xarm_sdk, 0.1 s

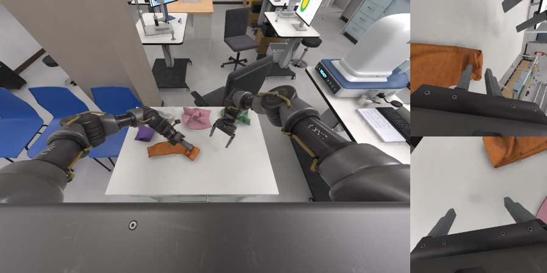R 535 -84 855, -38 33 -86, 64 77 1, 108. L 488 94 858, -25 -67 -70, -46 -55 69, 29. Base. Camera 120 0 1553, 53 0 -85, 0 -100 0
right.set_servo_cartesian([535.4, -83.9, 854.8, 179.6, -30.2, 140.3])
right.set_gripper_position(838)
left.set_servo_cartesian([487.9, 93.8, 857.7, 135.2, -10.0, -30.0])
left.set_gripper_position(227)
base.move(0.0, 0.0, 0.0)

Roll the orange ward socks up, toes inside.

right.set_servo_cartesian([535.2, -84.1, 854.8, 179.6, -30.2, 140.3])
left.set_servo_cartesian([489.1, 98.9, 861.5, 135.1, -9.9, -30.1])
base.move(0.1, 0.0, 0.0)
